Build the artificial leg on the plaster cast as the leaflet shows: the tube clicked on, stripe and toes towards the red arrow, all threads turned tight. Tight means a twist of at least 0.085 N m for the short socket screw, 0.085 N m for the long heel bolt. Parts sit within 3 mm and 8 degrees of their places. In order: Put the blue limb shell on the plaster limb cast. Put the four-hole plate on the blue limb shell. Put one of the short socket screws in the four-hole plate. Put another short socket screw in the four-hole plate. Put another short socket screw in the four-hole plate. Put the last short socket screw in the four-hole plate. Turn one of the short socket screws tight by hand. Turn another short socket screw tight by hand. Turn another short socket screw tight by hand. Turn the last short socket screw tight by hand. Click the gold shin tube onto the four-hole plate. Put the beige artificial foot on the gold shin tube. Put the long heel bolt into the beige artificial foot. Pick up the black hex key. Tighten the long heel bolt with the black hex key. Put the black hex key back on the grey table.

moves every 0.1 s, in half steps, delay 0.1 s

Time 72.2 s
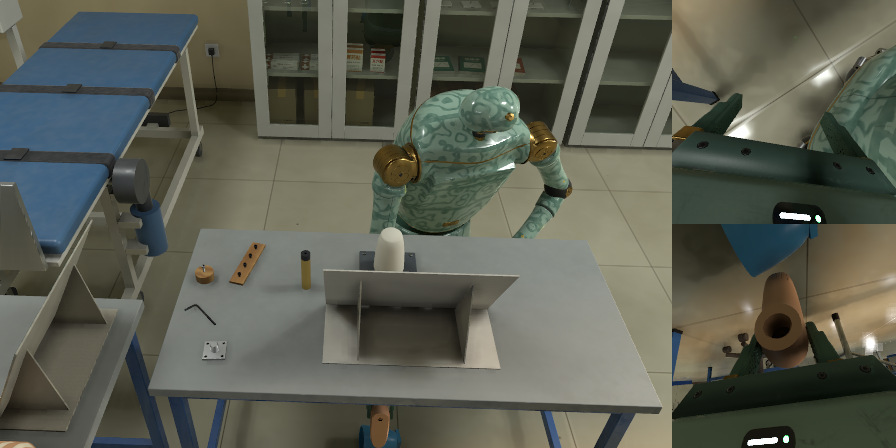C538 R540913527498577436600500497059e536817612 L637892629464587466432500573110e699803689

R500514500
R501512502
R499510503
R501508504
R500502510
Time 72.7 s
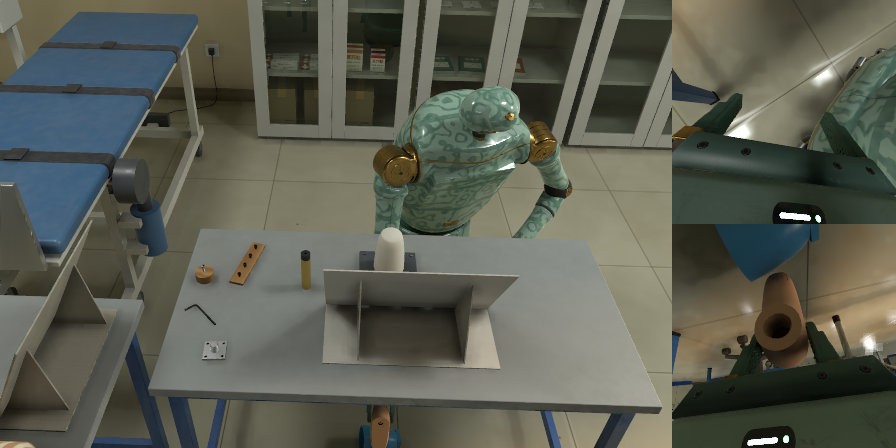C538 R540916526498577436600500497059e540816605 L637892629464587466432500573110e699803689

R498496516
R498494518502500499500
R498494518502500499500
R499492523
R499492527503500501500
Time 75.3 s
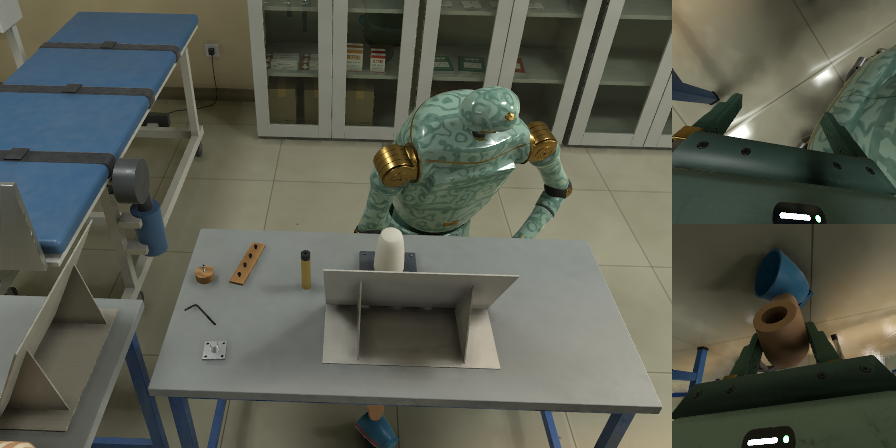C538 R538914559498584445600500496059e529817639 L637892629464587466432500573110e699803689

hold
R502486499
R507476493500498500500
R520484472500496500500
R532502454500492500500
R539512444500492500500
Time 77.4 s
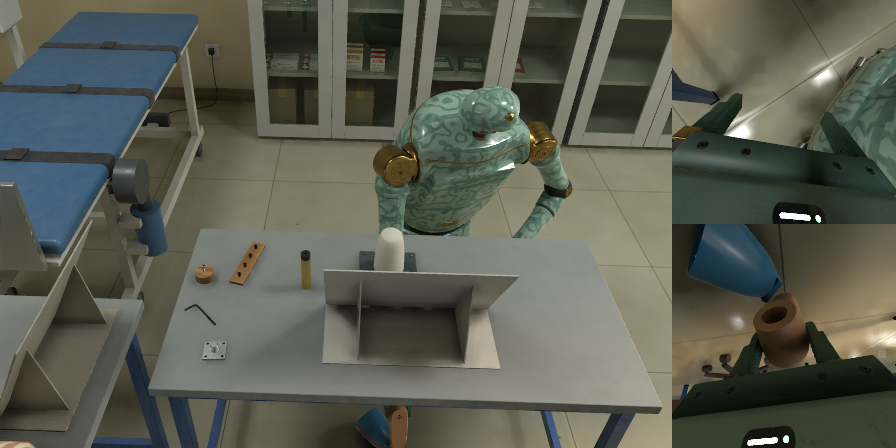C538 R556924537504585447600500509059e545816604 L637892629464587466432500573110e699803689

R495500503
R491502508
R489502512
R487500513
R484500516
R484498516500498500500
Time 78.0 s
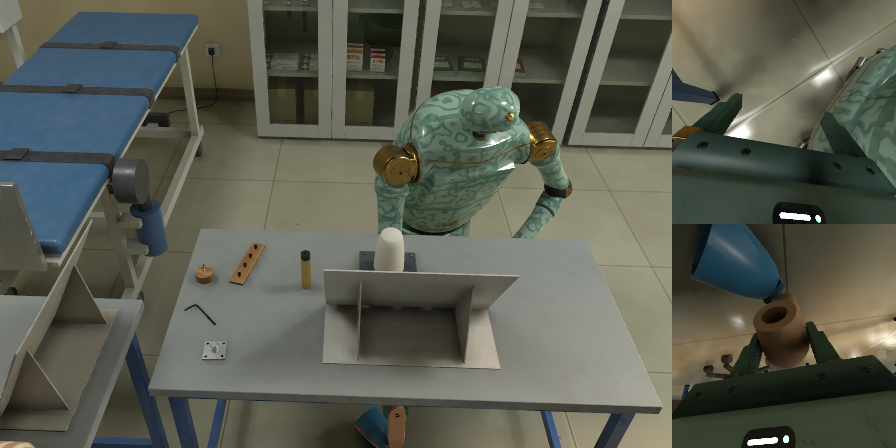C538 R554924539505585447600500509059e544817606 L637892629464587466432500573110e699803689

R484498516
R484498516500498500500
R484500516
R485500517
R484498516500498500500
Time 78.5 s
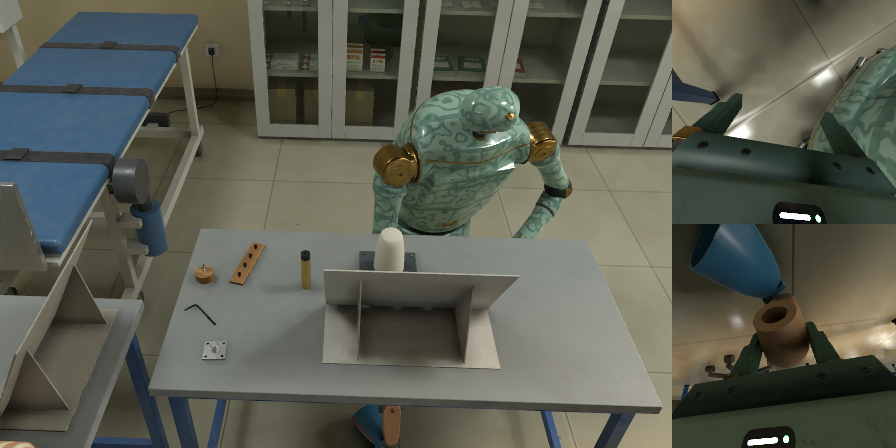C538 R550924543506585447599500510059e538817611 L637892629464587466432500573110e699803689

R485498517
R484498516500498500500
R485500517
hold
hold
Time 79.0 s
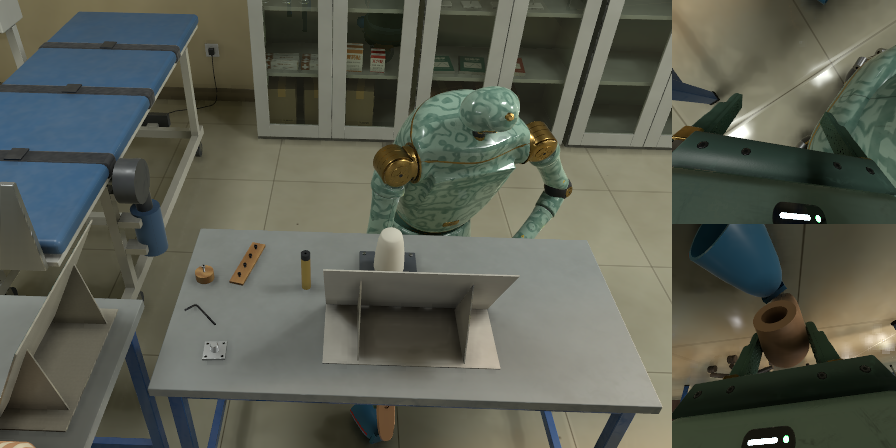C538 R546924547506585447599500512059e533818615 L637892629464587466432500573110e699803689

R500498500
hold
hold
R496500493503500501500
R491500487
R490500482503500501500
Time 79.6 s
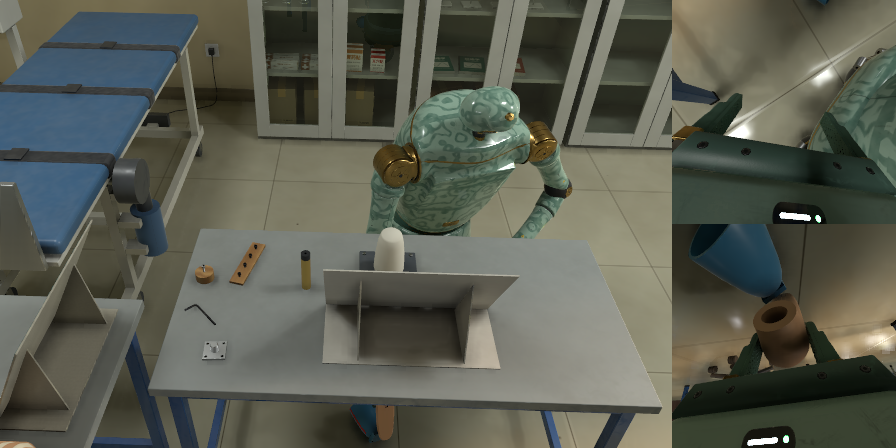C538 R545924547506585448599500512059e533818615 L637892629464587466432500573110e699803689

R490500482503500501500
R493500486
R492500488503500501500
R491502497
R490502507
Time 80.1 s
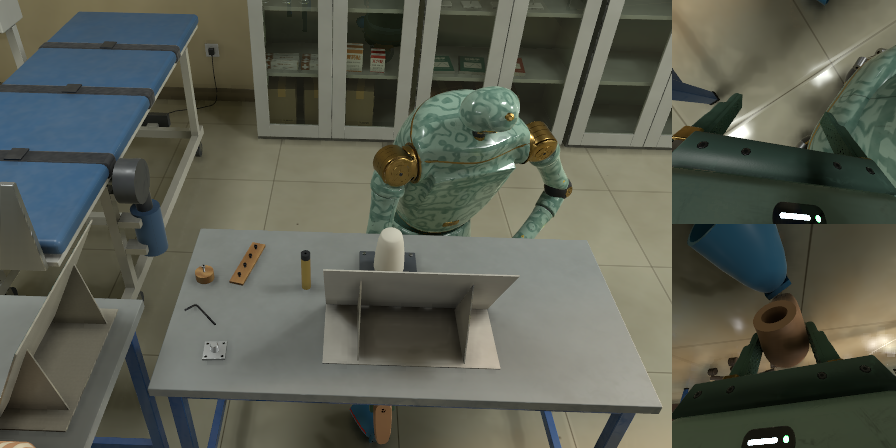C538 R543925543506587450599500512059e532816608 L637892629464587466432500573110e699803689

R491502518
R490500524503500501500
R487498528
R487498528503500501500
R487498528503502501500
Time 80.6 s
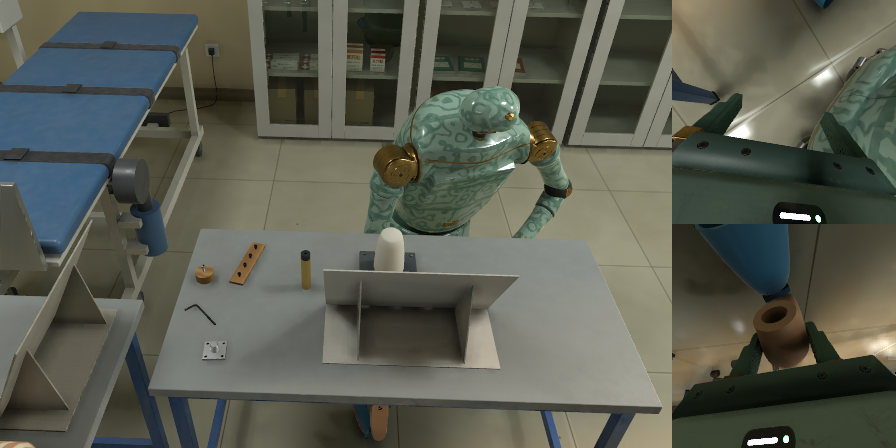C538 R540926547506587452599500512059e529816611 L637892629464587466432500573110e699803689

R488498525
R486498526503502501500
R486498526503500501500
R487498528503500501500
R488498525503500501500
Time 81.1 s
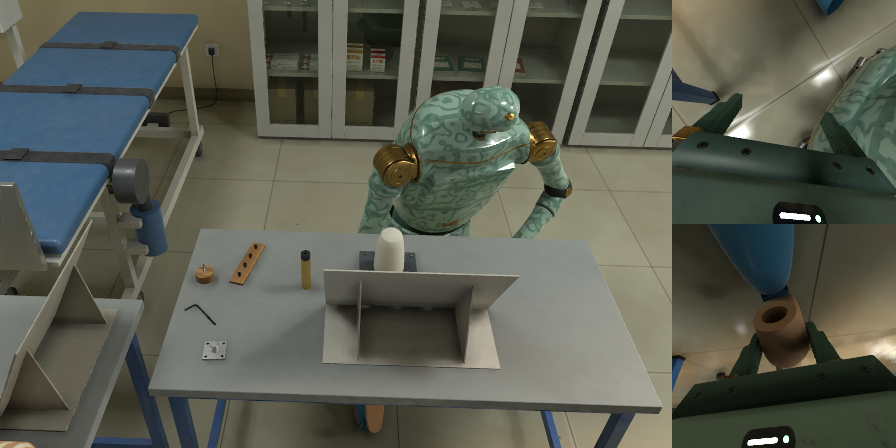C538 R537925554505588454599500511059e525816618 L637892629464587466432500573110e699803689

R491498516
hold
hold
hold
hold
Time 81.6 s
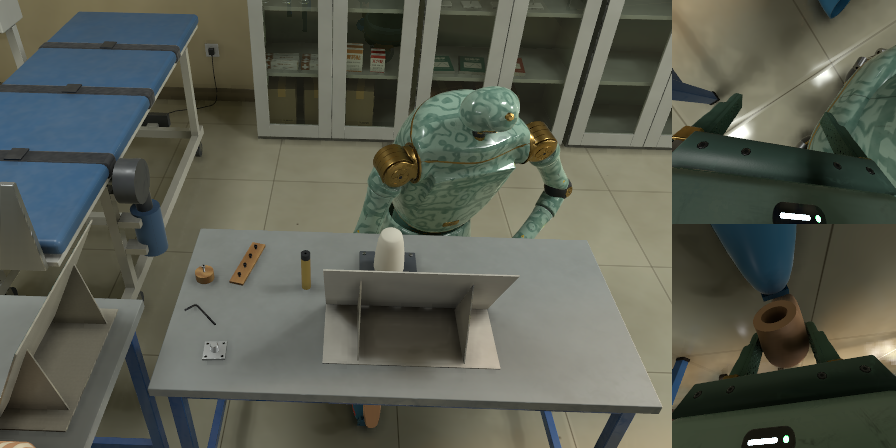C538 R535925558505589454599500510059e523816621 L637892629464587466432500573110e699803689

hold
hold
R501500502
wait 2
R500498500
L499500498500502500500
R497498507503500501500 L496500493502510499500
R496498515 L491500487502520499500
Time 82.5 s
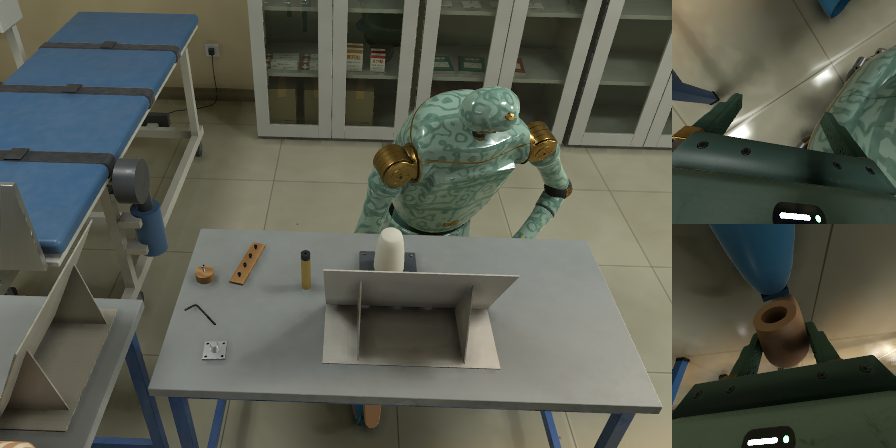C538 R536926558505589455599500510059e523816621 L637892629464587466432500573110e699803689

R493498522 L487498480501526497500
R494498523 L484498480501528497500
R494498523503500501500 L484498480502530499500
R495498525 L485500478502532499500
R494498523 L485500478500532500500
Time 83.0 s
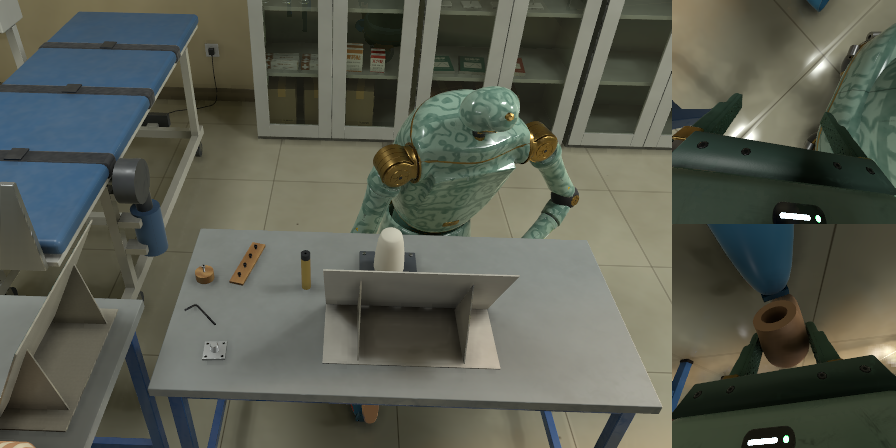C538 R534925563504590456599500510059e521816625 L633892624459588475450501587110e703804677

R494500523502500499500 L485498478500530500500
R494500523 L485498478501530502500
R492498524503500501500 L485498478501530502500
R494498523 L487498480499528503500
R495498518 L487498485499524503500
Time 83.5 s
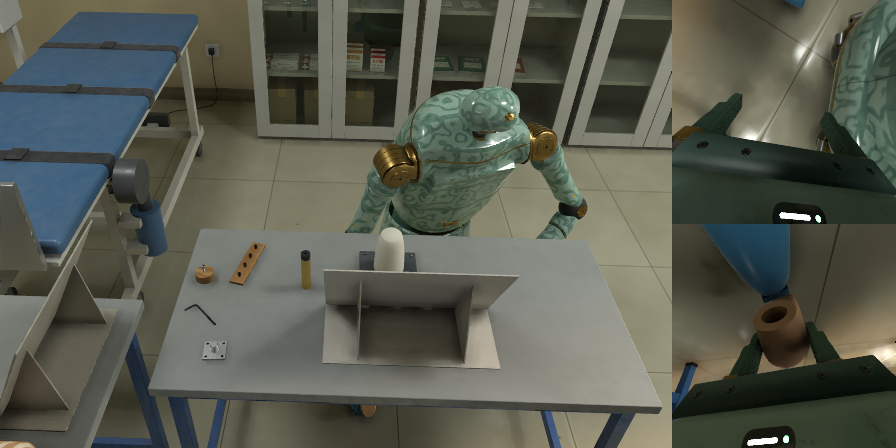C538 R532925569505590457599500510059e519815630 L630892618453587488476500597110e705805661

R496500512 L492498491499514503500
hold
L500498500500500500500
hold
hold
R498476504502500496500
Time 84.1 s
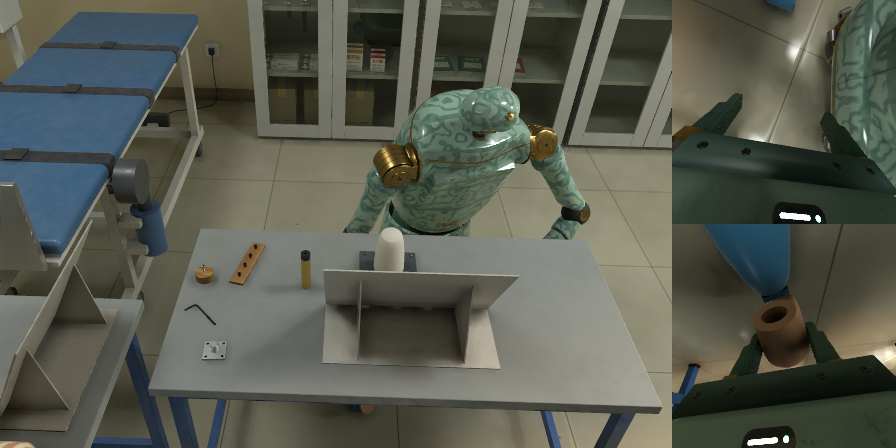C538 R532925571504591458599500510059e519815631 L628892616451587493486500599110e705804655

R497454509503500491500
R492438524504504485500e421460530
R491434540507514478500
R488436557510532472500
R487444567512550465500
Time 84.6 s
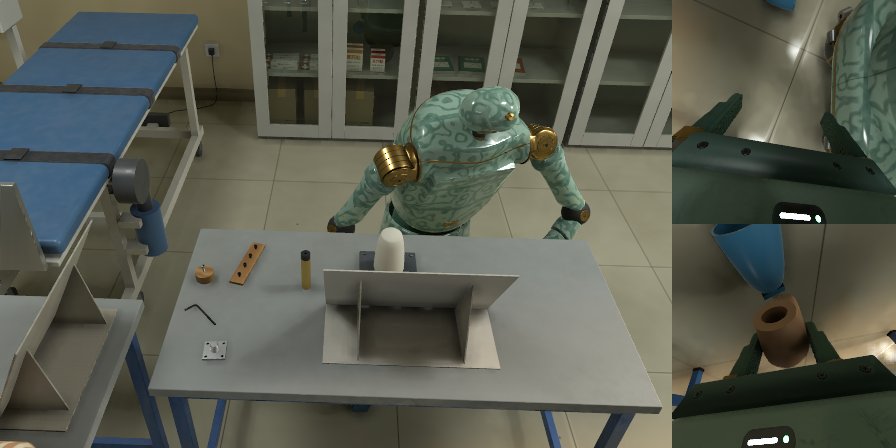C538 R530914576511591461599490505059e505807638 L628892616451587493486500599110e705804655

R485456573516568460500
R484466576520582458500
R483476574521590459500
R483484567522592461500
R484492559522592461500
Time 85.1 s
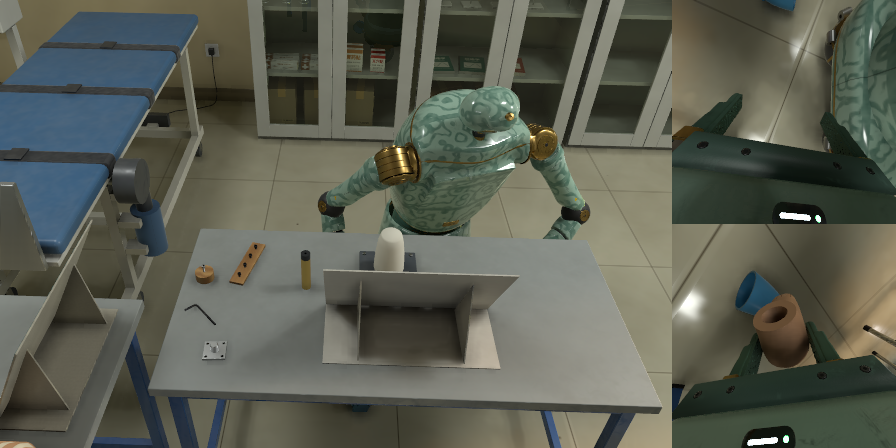C538 R526903594520592466574463444059e499797656 L628892616451587493486500599110e705804655

R487496555523592463500
R488502549522590465500
R488506547522588468500
R488512542522588468500
R488516539523590470500
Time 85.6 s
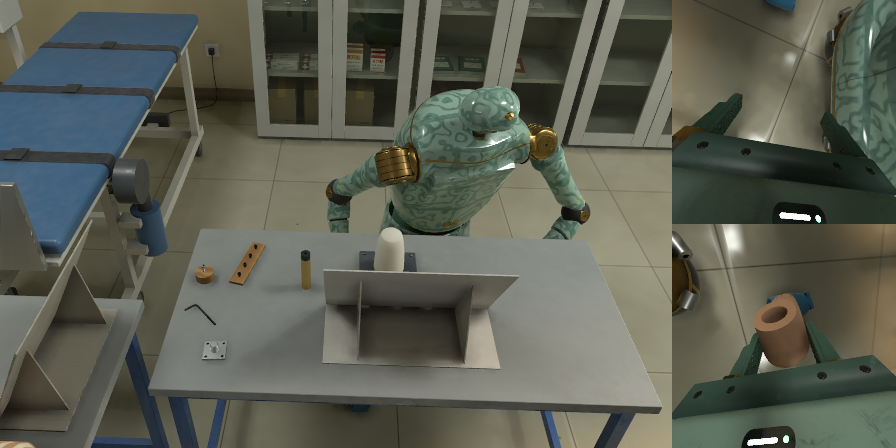C538 R523903608522592467495468405059e506795668 L628892616451587493486500599110e705804655

R489522534523592470500
R490530531522592473500
R492540527519590475500
R494548523519588478500
R495560518516576484500
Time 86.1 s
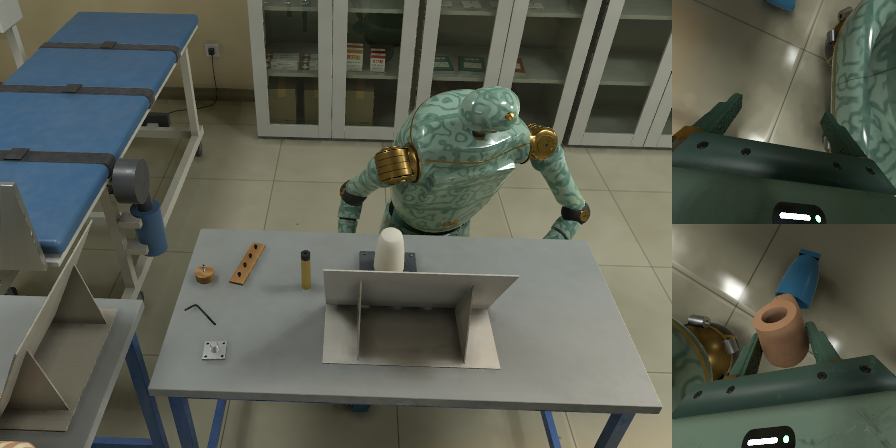C538 R520910617519593469421496439059e519799672 L628892616451587493486500599110e705804655

R499566513513560494500
R504562507508536502500
R505552504503518505500
R502542499501506509500
R502536499501502509500
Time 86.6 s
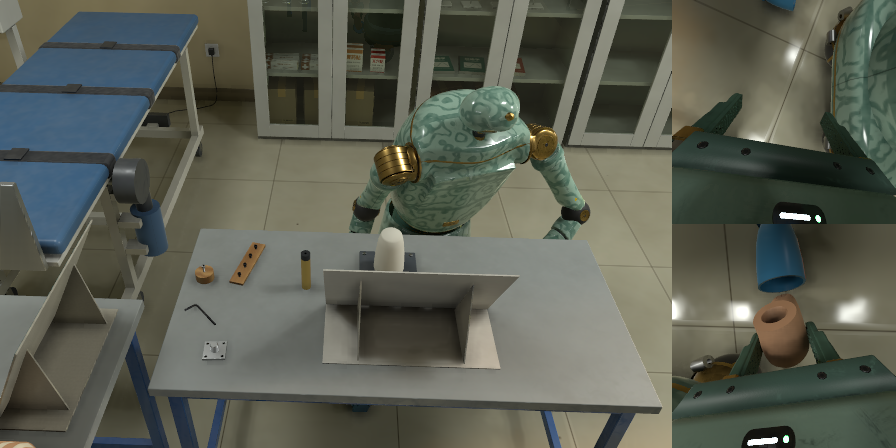C538 R520926620510595471402505482059e529809662 L628892616451587493486500599110e705804655

R502532503504500507500
R500528510506500505500
R500520517511500505500
R498514526515500504500
R496510529517500503500
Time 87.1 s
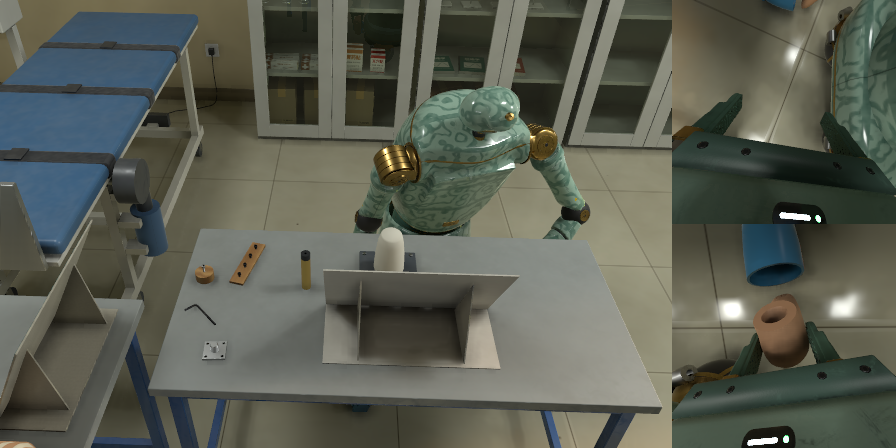C538 R521934621504597475401500483059e531813653 L628892616451587493486500599110e705804655

R495512532519500504500
R495514532521500503500
R496514529521500503500
R498514526520500501500
R499510520516500502500
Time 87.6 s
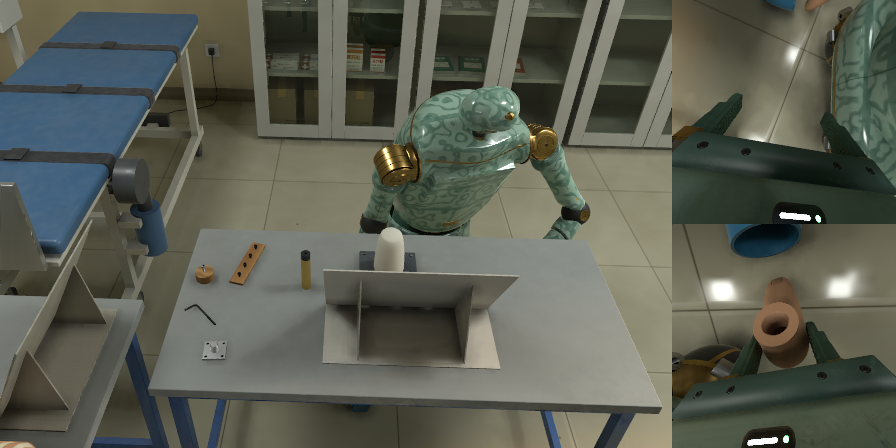C538 R519937629501600491401500483059e535814651 L628892616451587493486500599110e705804655

R501506512510500500500
hold
hold
hold
R499504506506500501500
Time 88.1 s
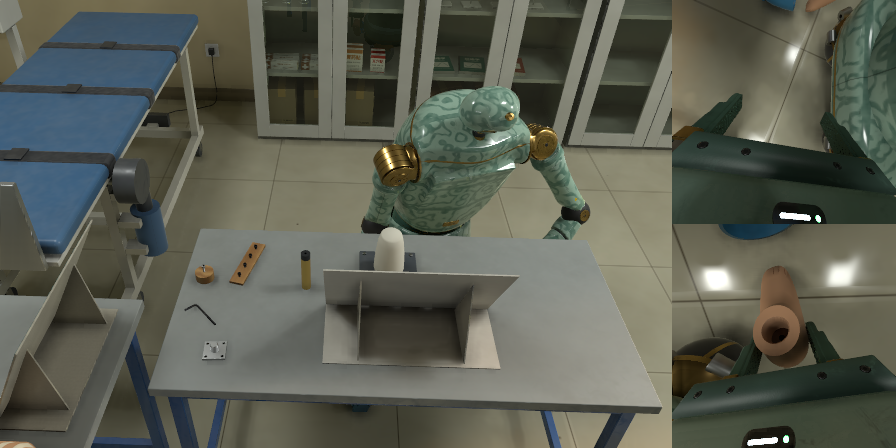C538 R519938632500600498401500484059e535815648 L628892616451587493486500599110e705804655

R498508511513500501500
R496512519518500502500
R496516519521500503500
R496514519522500504500
R497510514519500504490
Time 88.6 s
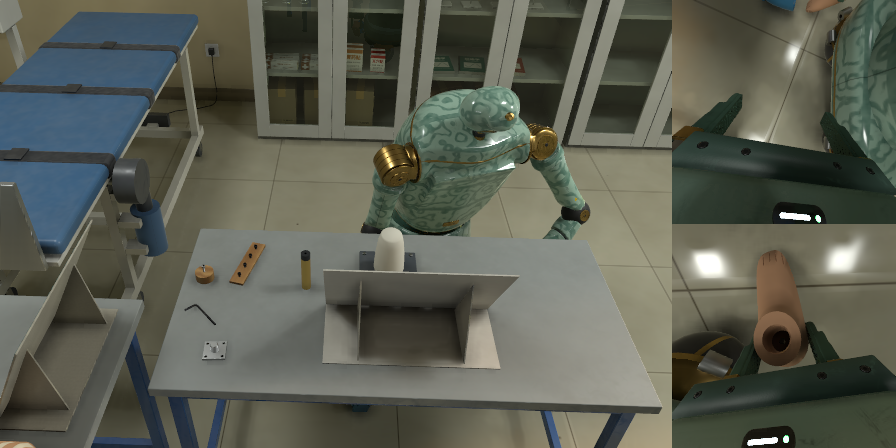C538 R518941635499599510401500483058e535817642 L628892616451587493486500599110e705804655

R498506508511500502490
R498502501506498501490
R500496490500498500500
R504488481497500499500
R506482469494500499500
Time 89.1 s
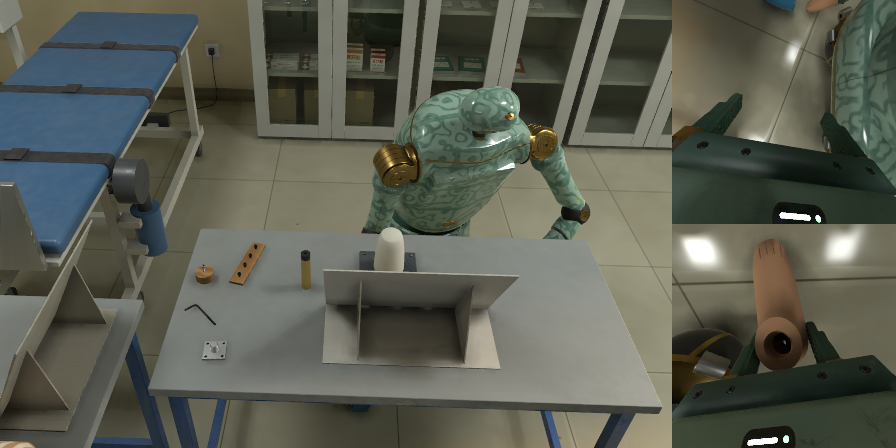C538 R518942636497599516401500483059e535818637 L628892616451587493486500599110e705804655

R506478467492500498500
R505480468492500498500
R505482475494500499500
hold
R502496496
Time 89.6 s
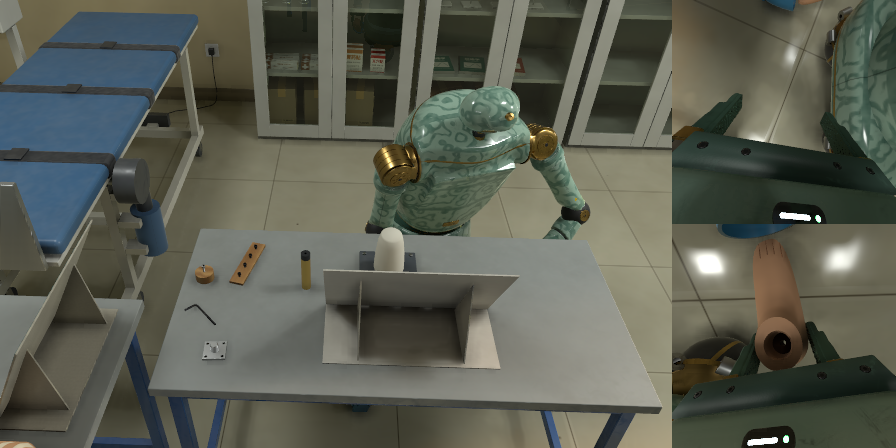C538 R519937628498599511401500483059e539817644 L628892616451587493486500599110e705804655

R500498500
hold
R499500498497500499500
R500502490
R501504480497502499500
R503506472494502499500
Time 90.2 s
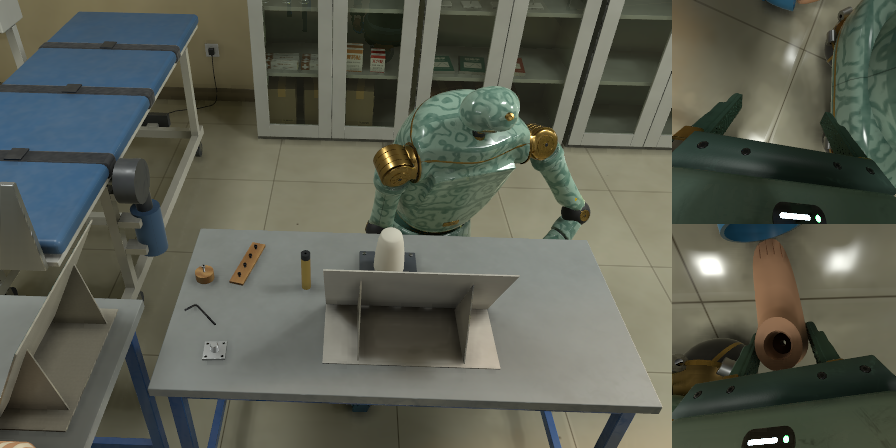C538 R519937627498599510401500483059e539817644 L628892616451587493486500599110e705804655

R502508467
R502508467494500499500
R502508467
R503508472
R503508472
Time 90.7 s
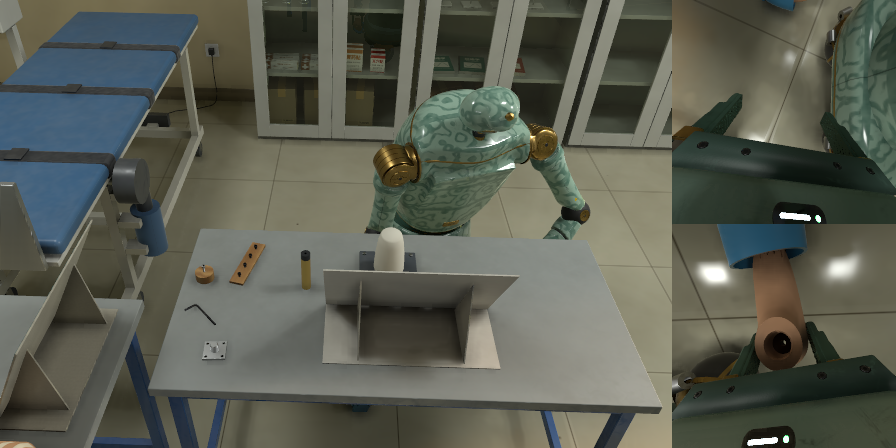C538 R520940619499600506401500484059e537818637 L628892616451587493486500599110e705804655

R505508475
R505506475
R503504479
R503502483
R503500486
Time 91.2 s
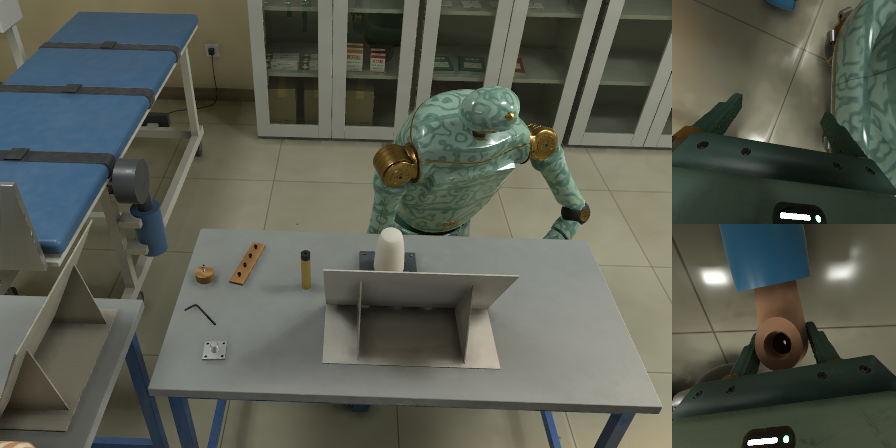C538 R521942613499600506401500484059e536819627 L628892616451587493486500599110e705804655

R502498484
R502500489
R502500492
hold
R501498497
